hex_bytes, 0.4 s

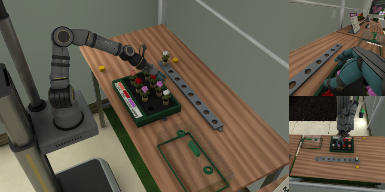R 77 965 1129, 52 76 38, 59 0 -81, 52, tips 12 7 105, 18 72 106, 3 71 105. Base. Camera 1116, 0 70 71, 100 1 0

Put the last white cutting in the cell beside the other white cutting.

9524FFB3894D80D6965A7800800800800800800800800800800800800
